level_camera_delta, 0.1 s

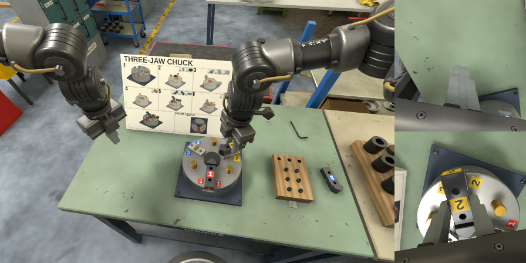R 113 515 352, 0 100 0, 39 0 -92, 28. L -252 479 348, 0 100 0, 62 0 79, 0. Base. Camera 651, 0 78 62, 100 0 0

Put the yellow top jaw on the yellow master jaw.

R495501497500502501472 L500500499 B500500500
